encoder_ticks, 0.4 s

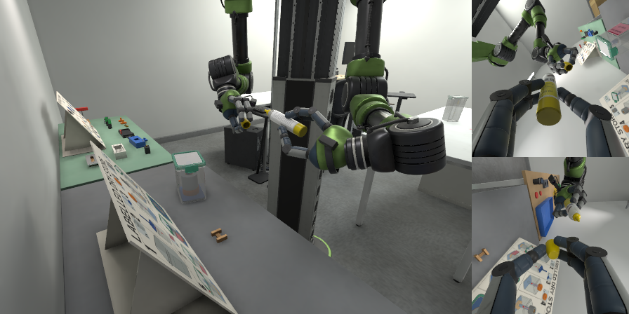R joints -19 -21 129 16 -76 -32, 439 10 288, 62 75 -24, 10 23 97, 10, tips 0 -13 144, 12 14 146, -12 14 146. L joints 19 14 78 -109 105 45, 479 145 311, -37 -91 21, 54 -39 -75, 16, tips 0 16 144, 12 -17 146, -12 -15 146. Torso joints 759. Base. Camera 989 316 457, -79 -48 -39, -51 86 -1
1827,1815,3520,2229,1181,1680,10,0,-13,144,12,14,146,-12,14,146,2266,2202,2938,810,3243,2558,16,0,16,144,12,-17,146,-12,-15,146,759,0,0,2048

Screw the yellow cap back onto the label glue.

1840,1839,3540,2234,1200,1450,0,0,5,136,12,-2,139,-12,-2,139,2266,2202,2938,810,3243,2558,1,0,-3,135,12,0,139,-12,-1,140,759,0,0,2048
